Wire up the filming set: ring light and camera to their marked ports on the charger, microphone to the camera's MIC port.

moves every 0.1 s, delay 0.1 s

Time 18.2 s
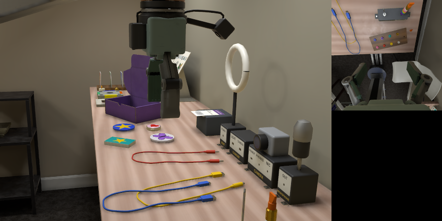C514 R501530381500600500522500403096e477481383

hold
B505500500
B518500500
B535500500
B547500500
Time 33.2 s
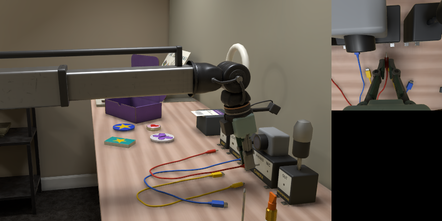C514 R556586461525597506522501403010e518532452

R506507499
hold
hold
R500501500
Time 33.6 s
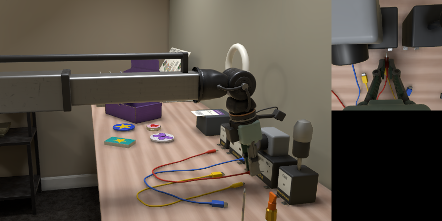C514 R558588461525597506522500403010e520533452

hold
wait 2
R503500501
R505500502
R507500502
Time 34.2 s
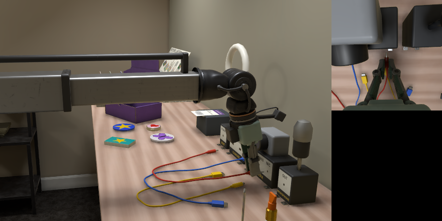C514 R559588461525597506522500403010e520534452

R508500502
R509500502
R511500503
R512500503
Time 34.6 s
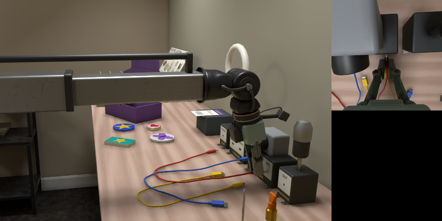C514 R561588462525597506522500403010e523534453

R513500503500500499500
R514500503501499498500
R515501504501499497500
R514501504
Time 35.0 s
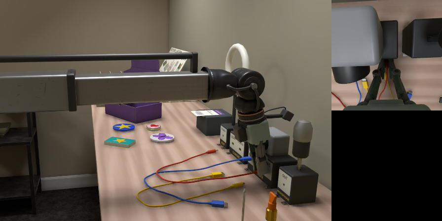C514 R564588462524597506523500403010e526534453

hold
R504500501500500498500
R498500500500500499500
R497500500
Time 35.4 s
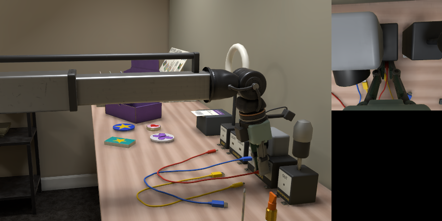C514 R564588462525597506523500403010e526534453

R497500500
hold
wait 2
R497500500500500501518
hold
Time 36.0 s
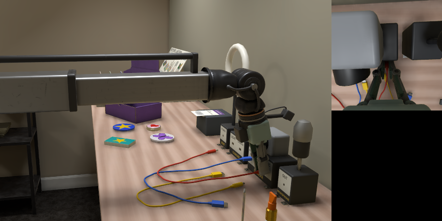C514 R564588462525597506523500403010e525534453

hold
hold
hold
hold
hold
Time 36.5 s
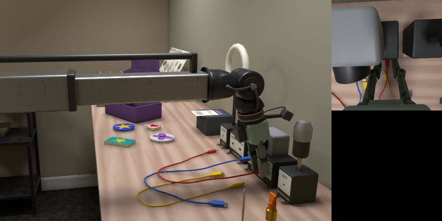C514 R563588462525597506523500403028e525533453

hold
R497493499
R494485501
R488481511500499500500
R483482524500497500500
R478489542500494500500
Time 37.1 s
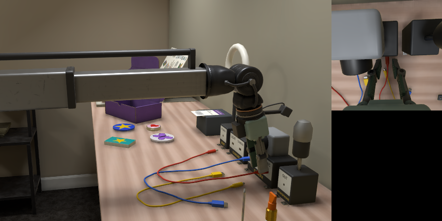C514 R560583465525597506524500403028e522529456

R475495556500492500500
R473499566500490500500
R472501570500489500500
R471501571500488500500
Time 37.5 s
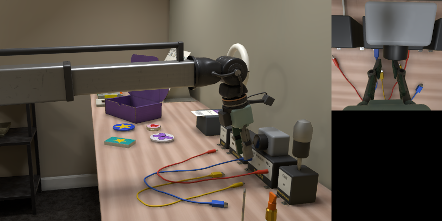C514 R553582481524597508532500405028e515528472

R471501571500488500500
R472503571500488500500
R473507569500489500500
R476514560500490500500
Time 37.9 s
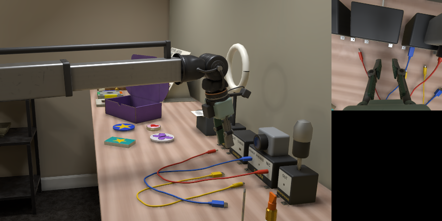C514 R544582504523597511544500410028e507529491

R480519549501492500500
R487518532
R493513518501497500500
R497507507
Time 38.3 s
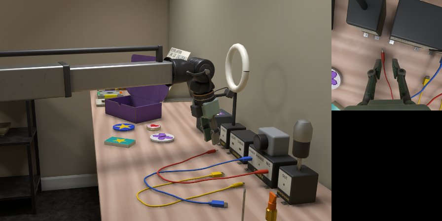C514 R538588520522597513552500414028e503534501

hold
hold
hold
hold
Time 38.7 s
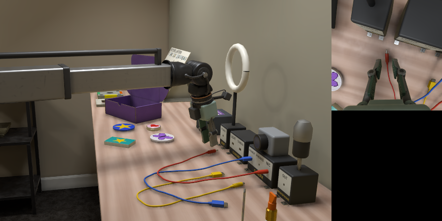C514 R537589521522597514552500415028e503534502

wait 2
R501505501
R502511501
R503518502
R503521502500499500500
R503517501
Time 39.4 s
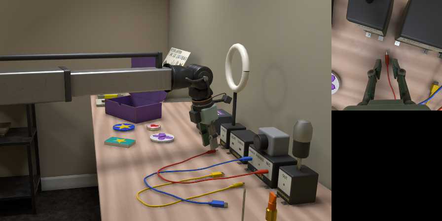C514 R538594521522597514552500415028e503539502

R502511501
hold
hold
R500501500
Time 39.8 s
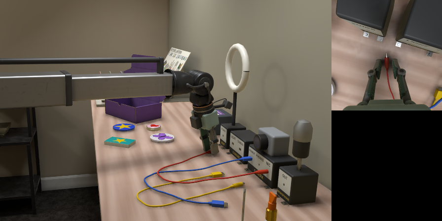C514 R539596521522597514553500415028e504541502

R500501500500500500472
hold
hold
hold
hold
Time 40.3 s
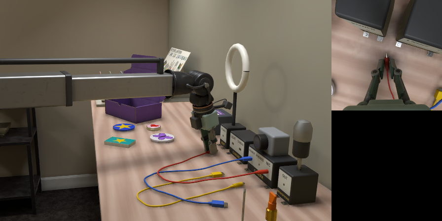C514 R539597521522597514553500415010e504541502

hold
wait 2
R501493498
R501484496
R503469489500502500500
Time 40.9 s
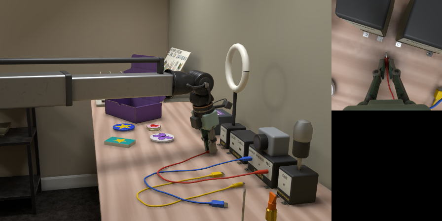C514 R539595521522597514553500415010e504540502

R504459481500504500500
R508459466500506500500
R510468451500506500500
R513480440500507500500
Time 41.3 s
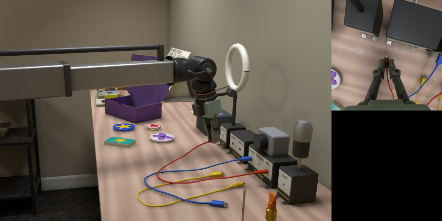C514 R541583512523597513548500413010e505529494

R514491434500508500500
R515497432499508500500
R515499432499508500500
R515500432499508500500
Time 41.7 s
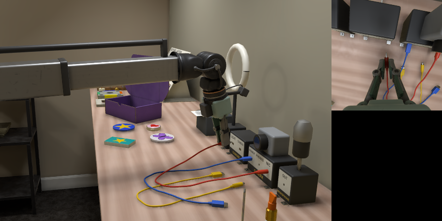C514 R545580490523597511541500409010e509527476

R514500431500509500500
R515500430500509500500
R514500431500508500500
R515500431500508500500
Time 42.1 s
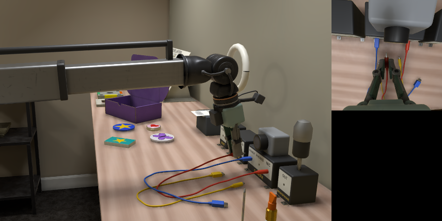C514 R550580468524597509532500405010e512527457

R515501432500507500500
R517504436499507500500
R520509445499506500500
R523516462
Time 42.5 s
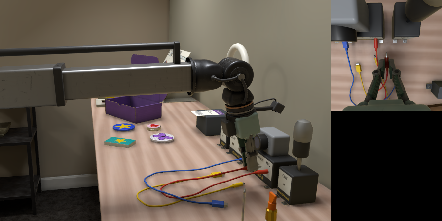C514 R555581447525597507524500403010e517528439

R525521478
R520519491
R513513497
hold
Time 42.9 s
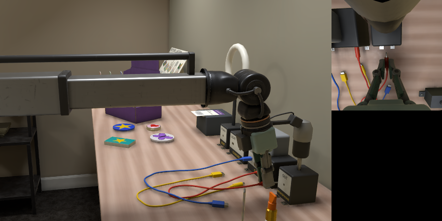C514 R562588442525597506523500403010e523533435

R502502500
hold
hold
hold
hold
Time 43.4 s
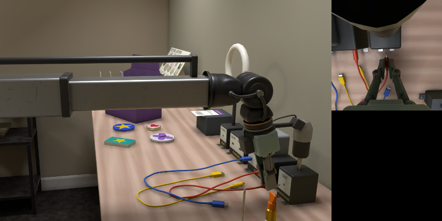C514 R563588442525597506523500403010e524533435

hold
R503500501
R505500502
R507500502
R508500502
R509500502
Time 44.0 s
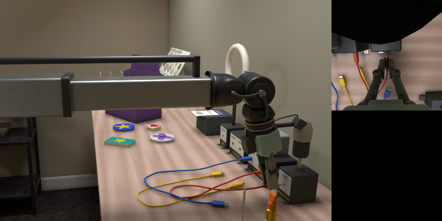C514 R564588442525597506523500403010e526533436

R511500503
R512500503501500499500
R513500503
R513500504501500498500
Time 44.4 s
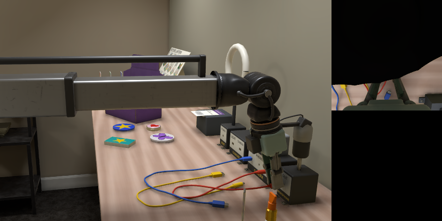C514 R567588443525597506523500403010e529533436

R514501504
R513501504501500497500
R510500503
R504500501500500498500
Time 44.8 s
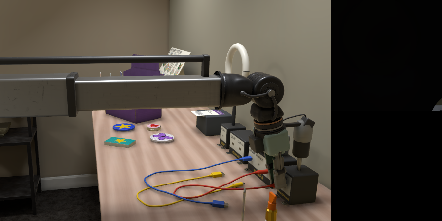C514 R569588443525597506522500403010e530534436

R498500500500500499500
R497500500
R497500500
hold
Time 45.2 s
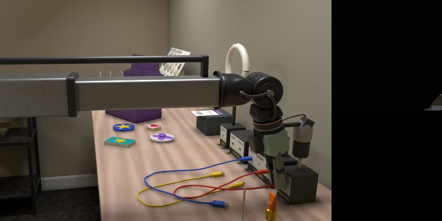C514 R569588443526596506522500402010e529534436

hold
hold
R497500500500499501515
hold
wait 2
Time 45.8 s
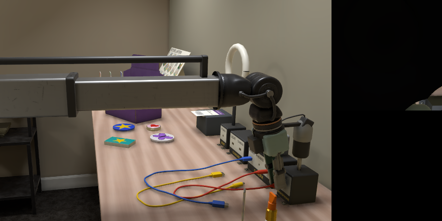C514 R568588443525597506523500403025e529534436

hold
hold
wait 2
R497492499
R492485498500501500500
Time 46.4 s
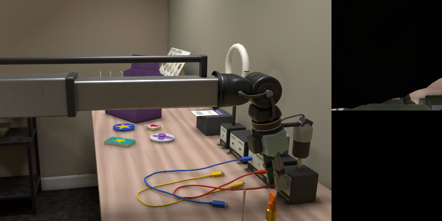C514 R568588443525597506523500403025e529533436

R480482496500505500500
R466485494500509500500
R452492492500515500500
R443499490500520500500
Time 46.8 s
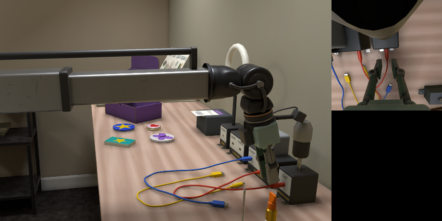C514 R559583441526597504515500401025e520529436

R438505490500523500500
R438509490500524500500
R444513491500522500500
R453516492500518500500
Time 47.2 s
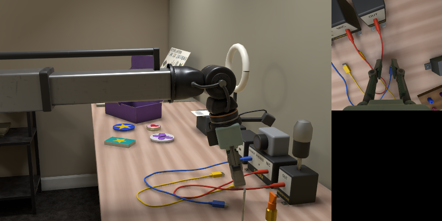C514 R539585438526596497489500401025e500531436

R468514495500512501500
R481510497500507501500
R492505499
R497503500
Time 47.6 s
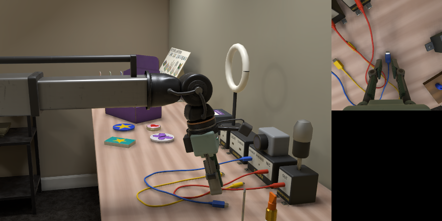C514 R531589437525597495478500402025e492534436

R499502500
hold
hold
hold
hold
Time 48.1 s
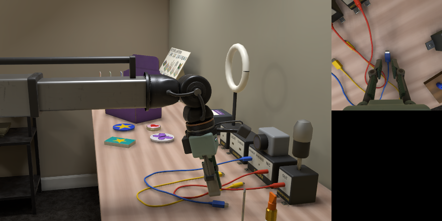C514 R530589437525597495478500402025e492534436

R501505499
R502510499
R503517498500499500500
R504521498
R503518498
